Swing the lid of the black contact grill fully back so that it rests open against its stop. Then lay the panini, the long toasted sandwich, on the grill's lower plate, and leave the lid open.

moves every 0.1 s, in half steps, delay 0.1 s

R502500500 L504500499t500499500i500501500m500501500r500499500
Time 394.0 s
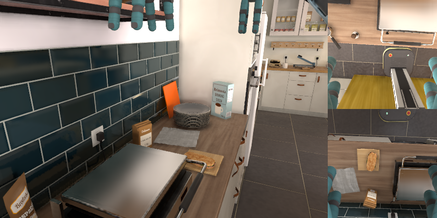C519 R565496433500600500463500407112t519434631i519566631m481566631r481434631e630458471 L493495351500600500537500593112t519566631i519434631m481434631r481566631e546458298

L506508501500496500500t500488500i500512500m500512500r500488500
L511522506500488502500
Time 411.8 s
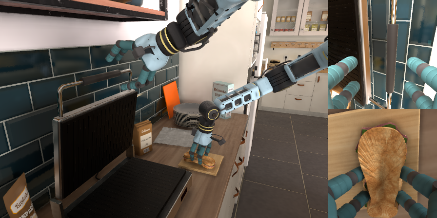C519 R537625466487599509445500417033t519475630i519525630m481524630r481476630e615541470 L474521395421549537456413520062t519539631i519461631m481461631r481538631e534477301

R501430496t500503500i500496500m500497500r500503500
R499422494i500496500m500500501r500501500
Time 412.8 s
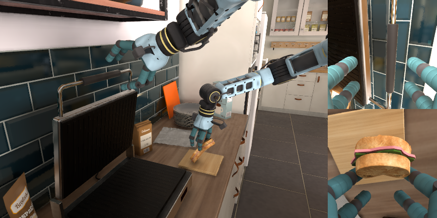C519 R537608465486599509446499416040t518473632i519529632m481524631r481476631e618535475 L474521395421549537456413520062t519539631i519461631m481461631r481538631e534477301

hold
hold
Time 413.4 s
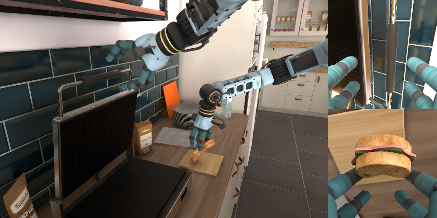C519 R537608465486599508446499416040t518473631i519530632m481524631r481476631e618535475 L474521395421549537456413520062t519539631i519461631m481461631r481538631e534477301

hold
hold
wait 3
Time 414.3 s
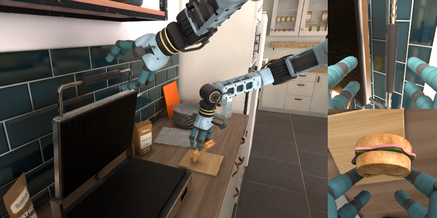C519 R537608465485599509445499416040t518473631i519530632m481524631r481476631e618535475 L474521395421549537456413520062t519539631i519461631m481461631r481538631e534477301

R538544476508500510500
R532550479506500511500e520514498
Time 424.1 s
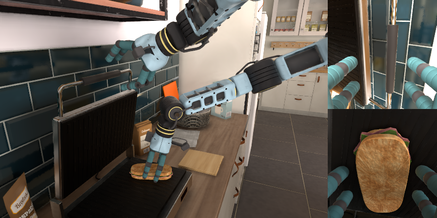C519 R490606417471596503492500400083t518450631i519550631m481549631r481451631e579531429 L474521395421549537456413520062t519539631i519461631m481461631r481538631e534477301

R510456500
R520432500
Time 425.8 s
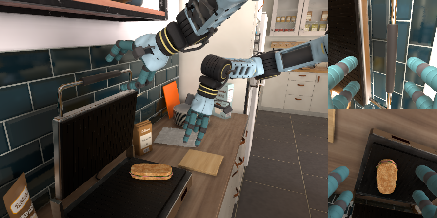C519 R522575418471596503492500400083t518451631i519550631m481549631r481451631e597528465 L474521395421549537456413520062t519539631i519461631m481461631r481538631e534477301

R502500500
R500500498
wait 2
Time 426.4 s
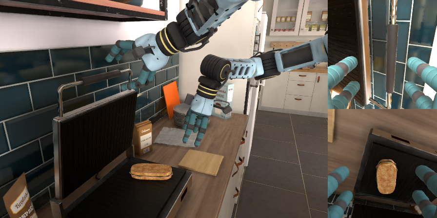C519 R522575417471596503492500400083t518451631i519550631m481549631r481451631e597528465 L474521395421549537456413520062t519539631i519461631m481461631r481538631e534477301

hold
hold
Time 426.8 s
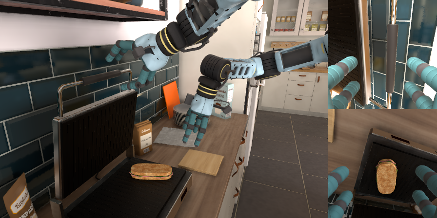C519 R522575417471596503492500400083t518451631i519550631m481549631r481451631e597528465 L474521395421549537456413520062t519539631i519461631m481461631r481538631e534477301

hold
hold
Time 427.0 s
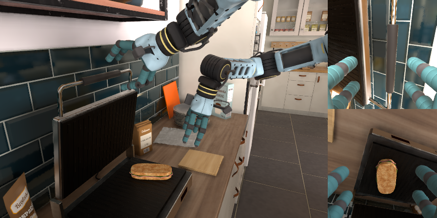C519 R522575417471596503492500400083t518451631i519550631m481549631r481451631e597528465 L474521395421549537456413520062t519539631i519461631m481461631r481538631e534477301

done
